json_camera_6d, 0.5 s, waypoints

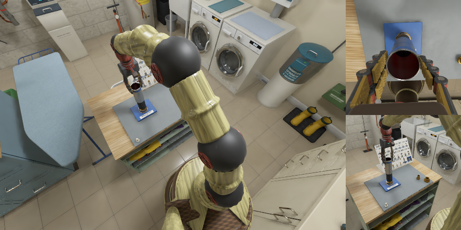R -225 -170 841, -1 49 87, 82 -50 29, 58. Camera 1732, 0 -49 -87
{"arm": {"position": [-0.225, -0.170, 0.841], "rotation": [-0.577, -0.714, 0.396, 0.816, -0.500, 0.288], "gripper": 0.058}}

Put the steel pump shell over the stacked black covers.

{"arm": {"position": [-0.224, -0.148, 0.879], "rotation": [-0.577, -0.715, 0.395, 0.816, -0.500, 0.288], "gripper": 0.049}}
